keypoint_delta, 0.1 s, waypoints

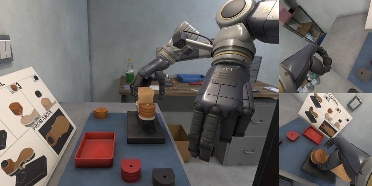R 39 198 584, 0 100 0, -100 0 -9, 69, tips 15 5 125, 24 89 125, 6 89 125, -10 40 67, -21 39 60. L 117 173 262, 0 100 0, 48 0 88, 31, tips 15 -23 124, 24 -69 125, 7 -69 125, -10 -43 56, -22 -42 51. Base. Camera 1252, 1 31 95, 100 -4 0

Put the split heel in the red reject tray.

R500531502490500502509500498t500506500i500492500m500492500r500500500l500500500 L500500499493500488507500514t502486497i499507498m500506499r500500500l500500500 B500500500
